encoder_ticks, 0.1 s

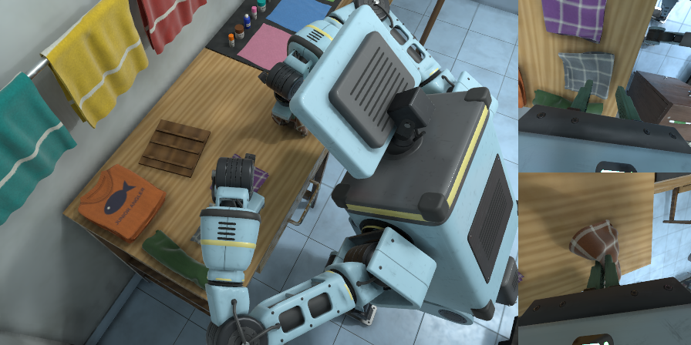R joints 154 17 -100 100 112 -101 78, 469 -83 887, 0 -30 -95, 3 -95 30, 4. L joints 149 62 -84 122 113 -105 -26, 419 280 925, 1 0 -100, -100 0 -1, 42. Torso joints 231. Base. Camera 180 563 1811, 26 -40 -88, -86 -51 -2
3795,2237,911,3190,3317,899,2938,4,3749,2750,1093,3435,3330,849,1747,42,231,0,0,2048

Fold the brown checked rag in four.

3787,2189,898,3164,3311,888,2947,4,3750,2751,1094,3434,3330,847,1746,42,230,0,0,2048
